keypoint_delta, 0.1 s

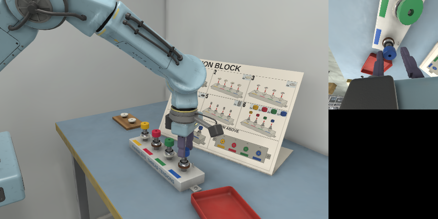R 47 335 616, -1 100 0, 49 0 87, 36. Camera 427, 0 34 94, 100 0 0

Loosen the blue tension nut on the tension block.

R497500500495500503505500497
